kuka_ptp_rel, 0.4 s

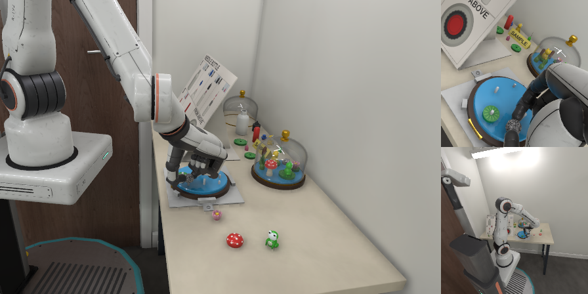R joints 31 8 129 36 61 -124, 463 -66 819, -8 12 -99, 74 68 3, 8, tips 24 44 155, 25 83 157, 9 64 89, -14 61 79, -31 60 72. Torso joints 407. Base. Camera 520 -749 1233, 2 91 -42, 100 3 9

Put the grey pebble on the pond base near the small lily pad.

PTP_REL {A1 -0.06, A2 -0.12, A3 0.26, A4 0.15, A5 -0.14, A6 -0.06}
GRIP(0.0)
